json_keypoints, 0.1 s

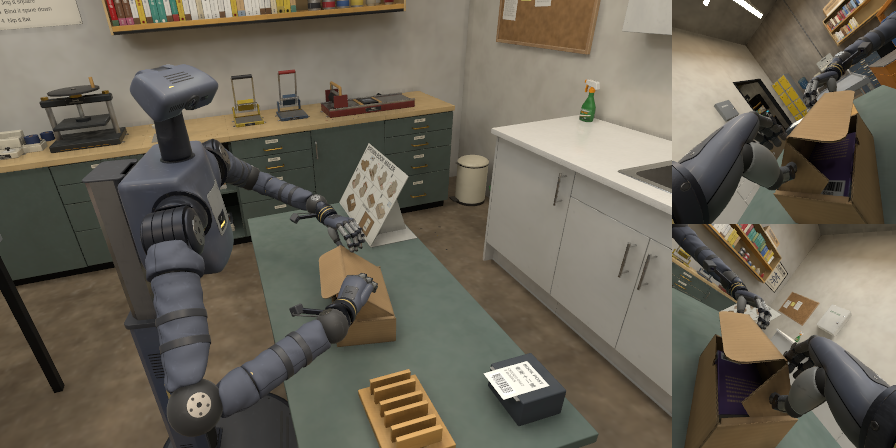R 453 -108 951, 29 59 -75, 35 66 66, 41, tips 14 17 124, 21 75 126, 4 71 125, -12 67 122, -27 69 109. L 455 109 959, 28 -62 -73, -35 64 -68, 37, tips 15 -26 123, 21 -80 125, 4 -76 124, -13 -78 122, -27 -81 109. Base. Camera 348 -1027 1664, 6 88 -47, 99 -10 -6
{"right": {"points": [417.2, -178.6, 1041.1, 441.8, -127.8, 930.9, 463.3, -87.5, 971.1], "thumb": [13.7, 17.0, 124.1], "index": [20.6, 75.2, 125.5], "middle": [4.3, 70.6, 124.6], "ring": [-12.0, 67.2, 121.7], "little": [-27.2, 69.2, 109.0]}, "left": {"points": [420.8, 183.4, 1047.3, 445.0, 127.7, 939.9, 465.1, 91.1, 978.5], "thumb": [15.2, -26.1, 123.3], "index": [20.7, -79.8, 125.0], "middle": [4.0, -75.9, 124.5], "ring": [-12.6, -78.3, 122.2], "little": [-27.2, -81.0, 109.3]}, "base": [0.0, 0.0, 0.000]}

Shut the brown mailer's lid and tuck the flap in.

{"right": {"points": [420.9, -177.0, 1044.9, 441.2, -134.7, 930.0, 459.6, -87.2, 968.4], "thumb": [13.8, 16.0, 124.0], "index": [20.7, 75.6, 125.3], "middle": [4.3, 72.6, 124.6], "ring": [-12.0, 69.2, 121.7], "little": [-27.2, 71.2, 109.0]}, "left": {"points": [425.7, 190.3, 1065.7, 434.7, 144.5, 948.3, 464.4, 90.8, 998.1], "thumb": [16.2, -8.3, 124.3], "index": [20.7, -91.6, 125.6], "middle": [4.1, -88.1, 125.0], "ring": [-12.6, -89.5, 122.2], "little": [-27.2, -91.6, 108.3]}}
